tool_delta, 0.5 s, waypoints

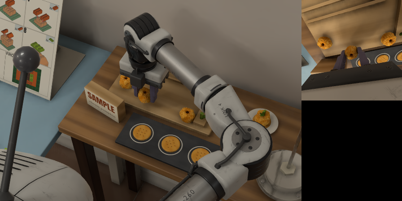R -41 1006 798, 0 100 0, 89 0 -45, 35. Camera 1840, -2 79 61, 100 3 0

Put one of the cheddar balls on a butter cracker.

R430530502500499500495
